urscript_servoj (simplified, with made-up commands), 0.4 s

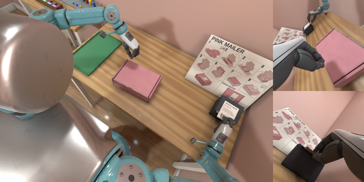R joints 71 69 -128 83 -69 -75 168, 521 -496 880, 88 -7 -46, 46 -4 89, 0, tips 15 41 124, 21 54 125, 4 54 125. L joints 85 32 -79 83 102 -64 -40, 527 75 966, 1 0 -100, -8 100 0, 0, tips 15 -42 124, 21 -52 126, 4 -50 125. Torso joints 304. Base. Camera 112 -226 1553, 39 24 -89, 56 -83 2
right: servoj([1.2398, 1.1976, -2.2407, 1.4469, -1.2102, -1.3164, 2.9321])
right: rq_move(255)
right: set_thumb([0.015, 0.041, 0.124])
right: set_index([0.021, 0.054, 0.125])
right: set_middle([0.004, 0.054, 0.125])
left: servoj([1.4873, 0.5525, -1.3773, 1.4495, 1.7771, -1.1086, -0.7043])
left: rq_move(255)
left: set_thumb([0.015, -0.042, 0.124])
left: set_index([0.021, -0.052, 0.126])
left: set_middle([0.004, -0.050, 0.125])
set_torso([0.304])
set_base([0.000, 0.000, 0.0000])

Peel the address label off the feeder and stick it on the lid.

right: servoj([1.2454, 1.3602, -2.0976, 1.6256, -1.2762, -1.1889, 2.8401])
right: set_thumb([0.016, 0.051, 0.120])
right: set_index([0.020, 0.045, 0.122])
right: set_middle([0.005, 0.047, 0.123])
left: servoj([1.4881, 0.5531, -1.3768, 1.4505, 1.7773, -1.1089, -0.7038])
left: set_thumb([0.015, -0.045, 0.123])
left: set_index([0.021, -0.049, 0.124])
left: set_middle([0.004, -0.049, 0.125])
set_base([0.000, 0.000, -0.0001])
